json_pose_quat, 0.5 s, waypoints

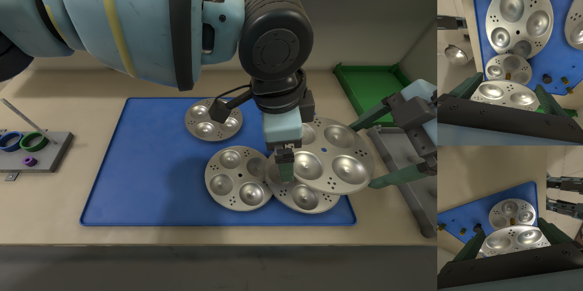R 379 -270 145, 4 33 -94, -100 9 -1, 110. L 392 -121 145, -4 -32 -95, 100 -9 -1, 110. Base. Head 0 56. Camera 192 0 441, 56 0 -83, 0 -100 0
{"right": {"position": [0.379, -0.270, 0.145], "rotation": [0.127, -0.665, 0.727, 0.112], "gripper": 0.110}, "left": {"position": [0.392, -0.121, 0.145], "rotation": [0.106, 0.729, 0.665, -0.122], "gripper": 0.110}, "base": [0.000, 0.000, 0.000], "head": [-0.001, 0.971]}

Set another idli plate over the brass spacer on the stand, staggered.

{"right": {"position": [0.376, -0.265, 0.132], "rotation": [0.128, -0.666, 0.725, 0.119]}, "left": {"position": [0.393, -0.126, 0.131], "rotation": [0.113, 0.726, 0.666, -0.127]}}
